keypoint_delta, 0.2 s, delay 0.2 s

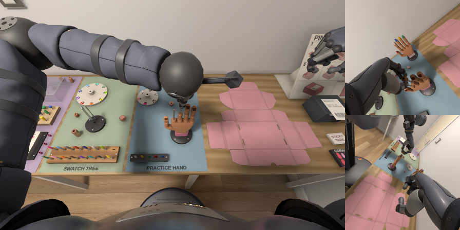R 409 268 320, 0 100 0, -100 0 8, 14, tips 17 26 106, 17 67 108, 6 43 74, -10 40 66, -21 39 60. L 29 357 291, 0 100 0, 0 0 -100, 10, tips 16 -34 124, 24 -59 126, 7 -59 125, -10 -41 59, -22 -40 53. Base. Head 0 56. Camera 590, 0 83 56, 100 0 0

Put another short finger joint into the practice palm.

R499500500504499500495499501t499500500i500499500m500501499r500500500l500500500 L500509500500499512500499491t501495499i499504499m500502499r501499501l500500500 B500500500
